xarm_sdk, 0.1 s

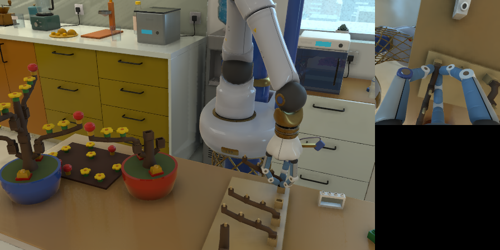R 365 223 48, -5 2 -100, 98 -17 -5, 8, tips 0 -15 145, 9 7 143, -8 7 142. Base. Camera 1198 289 585, -84 -35 -42, -39 92 1
arm.set_servo_cartesian([364.7, 222.8, 47.6, -177.1, -0.7, 80.4])
arm.set_gripper_position(50)
arm.move_thumb(0.0, -15.3, 144.8)
arm.move_index(8.8, 6.9, 143.2)
arm.move_middle(-7.5, 6.7, 142.3)
base.move(0.0, 0.0, 0.0)

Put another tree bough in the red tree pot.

arm.set_servo_cartesian([365.0, 223.1, 49.0, -176.4, -3.3, 81.2])
arm.set_gripper_position(68)
arm.move_thumb(0.0, 7.7, 131.0)
arm.move_index(-14.6, -8.5, 123.8)
arm.move_middle(13.0, -8.1, 125.4)
base.move(0.1, 0.0, 0.0)
